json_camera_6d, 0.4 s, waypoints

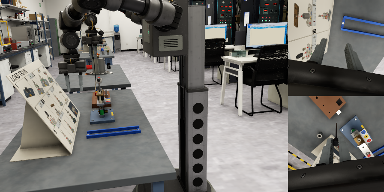R -297 -231 1569, 4 96 26, 94 6 -33, 13. L -302 -32 1170, 4 97 26, 99 -7 10, 42. Base. Camera 1242, -5 -97 -25
{"right": {"position": [-0.297, -0.231, 1.569], "rotation": [0.337, -0.260, 0.905, 0.941, 0.056, -0.334], "gripper": 0.013}, "left": {"position": [-0.302, -0.032, 1.170], "rotation": [-0.119, -0.249, 0.961, 0.992, -0.072, 0.104], "gripper": 0.042}, "base": [0.000, 0.000, 0.000]}

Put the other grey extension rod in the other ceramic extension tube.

{"right": {"position": [-0.260, -0.261, 1.431], "rotation": [0.095, -0.265, 0.959, 0.995, -0.010, -0.102], "gripper": 0.000}, "left": {"position": [-0.302, -0.032, 1.170], "rotation": [-0.119, -0.249, 0.961, 0.992, -0.072, 0.104], "gripper": 0.042}, "base": [0.000, 0.000, 0.000]}
